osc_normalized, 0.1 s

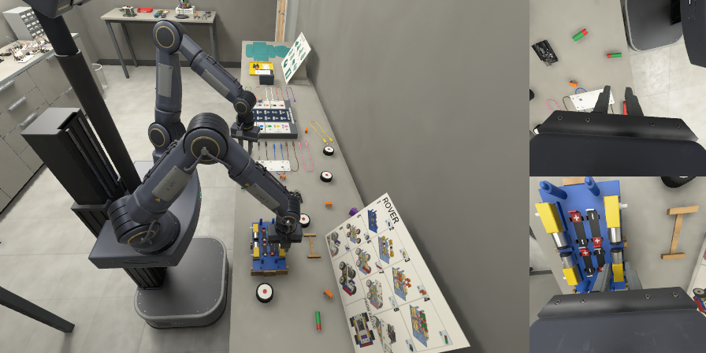R 494 -190 65, 0 0 -100, 100 0 0, 26. L 368 195 191, 0 0 -100, -95 31 0, 26. Base. Camera 379 -607 853, 7 70 -71, 100 -5 4

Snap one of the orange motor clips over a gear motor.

[-0.006, -0.003, 0.108, 0.001, 0.003, 0.015, 0.52, 0.091, 0.013, -0.030, 0.000, 0.000, -0.014, 0.39, 0.000, 0.000, 0.000]
